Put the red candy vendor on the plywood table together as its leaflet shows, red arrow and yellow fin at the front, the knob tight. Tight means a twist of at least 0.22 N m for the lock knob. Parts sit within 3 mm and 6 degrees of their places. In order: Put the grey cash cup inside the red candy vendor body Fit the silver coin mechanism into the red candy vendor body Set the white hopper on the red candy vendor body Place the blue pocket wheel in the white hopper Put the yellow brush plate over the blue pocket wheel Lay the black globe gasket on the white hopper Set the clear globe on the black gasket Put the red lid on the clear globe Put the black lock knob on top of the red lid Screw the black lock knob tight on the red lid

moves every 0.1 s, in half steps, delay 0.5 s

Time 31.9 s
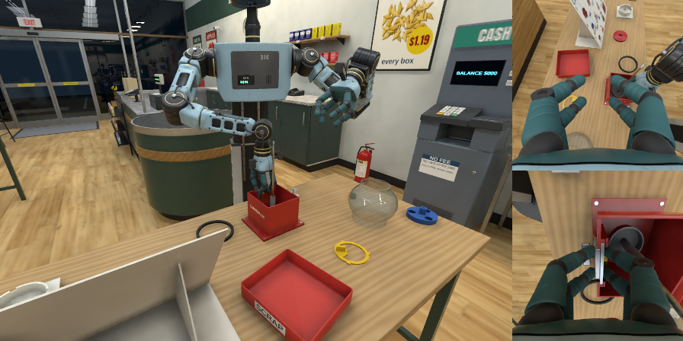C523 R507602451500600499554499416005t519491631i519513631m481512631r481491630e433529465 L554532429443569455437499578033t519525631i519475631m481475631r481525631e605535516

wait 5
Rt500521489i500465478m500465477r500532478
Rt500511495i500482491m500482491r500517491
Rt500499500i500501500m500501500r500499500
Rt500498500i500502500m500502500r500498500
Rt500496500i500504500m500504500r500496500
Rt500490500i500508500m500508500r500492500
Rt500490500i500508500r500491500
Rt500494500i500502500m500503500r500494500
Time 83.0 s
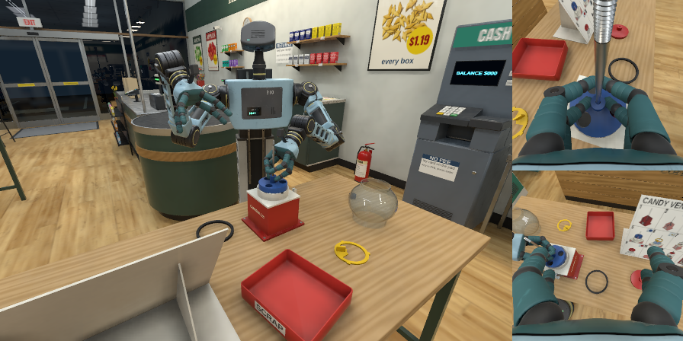C523 R467533419552569449430501429112t519426626i519574626m481574626r481426627e431558489 L514582436447562442426499568000t519505628i519494628m481485631r481516631e587575524

hold
hold
hold
Lt500492496
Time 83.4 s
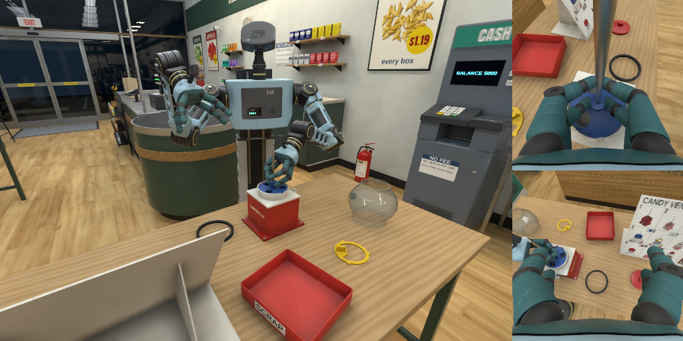C523 R467533419552569449430500429112t519426626i519574626m481574626r481426627e431558489 L514585436447562442426500568000t519505628i519494628m481485631r481516631e588576525

Lt500499499i500506497m500517492r500483493
Lt500513502i500490502m500500498r500499498
L502498502t500520503i500479504m500488500r500510500
Lt500520502i500479503m500487500r500512500
Lm500488500r500512500
R502498502 Lm500494500r500506500
Lm500499500r500501500
